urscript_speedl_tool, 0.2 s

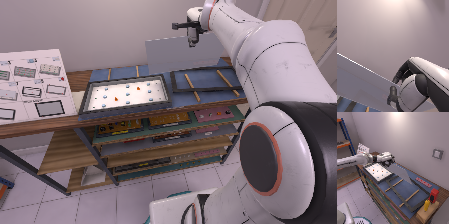R 101 266 715, -2 88 48, -5 -48 88, 0, tips 24 59 153, 26 77 156, 9 64 89, -14 61 79, -31 60 72. Base. Head -11 46. Camera 538, 0 72 70, 100 0 0

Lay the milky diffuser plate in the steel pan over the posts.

speedl(in_tool([0.229, -0.003, -0.001, 0.00, 0.00, 0.00]), a=5)
rq_move(255)
set_thumb([0.000, 0.000, 0.000])
set_index([0.000, 0.000, 0.000])
set_middle([0.000, 0.000, 0.000])
set_ring([0.000, 0.000, 0.000])
set_little([0.000, 0.000, 0.000])
set_base([0.000, 0.000, 0.00])
set_head([0.00, 0.00])
